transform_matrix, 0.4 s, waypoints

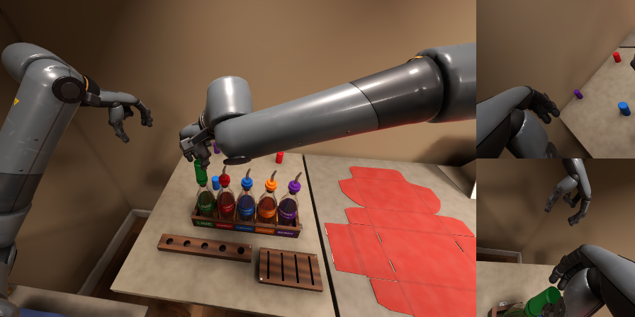R 475 162 280, 4 4 -100, 62 78 6, 31, tips 16 23 123, 26 70 124, 6 70 125, -13 42 57. L 540 357 318, 6 -1 -100, -97 25 -7, 64, tips 16 -6 123, 27 -87 125, 6 -87 125, -13 -40 66. Base. Head 8 41. Camera 134 12 601, 75 10 -66, 13 -99 0
right matrix: -0.780 0.624 0.036 0.475 0.625 0.779 0.044 0.162 -0.001 0.057 -0.998 0.280; gripper: 0.031; thumb: 0.016 0.023 0.123; index: 0.026 0.070 0.124; middle: 0.006 0.070 0.125; ring: -0.013 0.042 0.057
left matrix: -0.246 -0.967 0.064 0.540 -0.969 0.245 -0.012 0.357 -0.004 -0.065 -0.998 0.318; gripper: 0.064; thumb: 0.016 -0.006 0.123; index: 0.027 -0.087 0.125; middle: 0.006 -0.087 0.125; ring: -0.013 -0.040 0.066
base: 0.000 0.000 0.000
head: 0.131 0.719

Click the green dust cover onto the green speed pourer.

right matrix: -0.780 0.624 0.036 0.461 0.625 0.779 0.043 0.145 -0.002 0.056 -0.998 0.285; gripper: 0.037; thumb: 0.017 0.020 0.123; index: 0.026 0.074 0.124; middle: 0.006 0.074 0.125; ring: -0.013 0.041 0.066
left thumb: 0.016 -0.007 0.123; ring: -0.013 -0.041 0.066
head: 0.133 0.720
